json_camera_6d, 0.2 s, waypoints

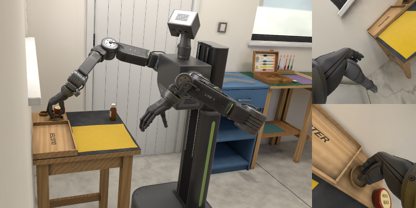R -478 55 1507, -9 94 34, -93 4 -36, 14, tips 13 26 105, 17 52 105, 4 54 105, -11 54 102, -24 54 92. L -8 84 1194, -9 94 34, 93 -4 37, 81, tips 13 10 103, 18 -89 104, 3 -90 105, -11 -90 102, -24 -88 86. Base. Camera 642, 9 -94 -34
{"right": {"position": [-0.478, 0.055, 1.507], "rotation": [0.350, 0.350, -0.869, -0.932, 0.038, -0.360], "gripper": 0.014, "thumb": [0.013, 0.026, 0.105], "index": [0.017, 0.052, 0.105], "middle": [0.004, 0.054, 0.105], "ring": [-0.011, 0.054, 0.102], "little": [-0.024, 0.054, 0.092]}, "left": {"position": [-0.008, 0.084, 1.194], "rotation": [-0.357, -0.351, 0.866, 0.930, -0.044, 0.366], "gripper": 0.081, "thumb": [0.013, 0.010, 0.103], "index": [0.018, -0.089, 0.104], "middle": [0.003, -0.090, 0.105], "ring": [-0.011, -0.090, 0.102], "little": [-0.024, -0.088, 0.086]}, "base": [0.000, 0.000, 0.000]}

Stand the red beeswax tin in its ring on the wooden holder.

{"right": {"position": [-0.476, 0.041, 1.503], "rotation": [0.349, 0.350, -0.869, -0.932, 0.039, -0.359], "gripper": 0.046, "thumb": [0.013, 0.007, 0.105], "index": [0.017, 0.071, 0.105], "middle": [0.004, 0.069, 0.105], "ring": [-0.011, 0.068, 0.102], "little": [-0.025, 0.071, 0.092]}, "left": {"position": [-0.008, 0.084, 1.195], "rotation": [-0.357, -0.350, 0.866, 0.930, -0.043, 0.366], "gripper": 0.081, "thumb": [0.013, 0.010, 0.103], "index": [0.018, -0.089, 0.104], "middle": [0.003, -0.090, 0.105], "ring": [-0.011, -0.090, 0.102], "little": [-0.024, -0.088, 0.086]}, "base": [0.000, 0.000, 0.000]}
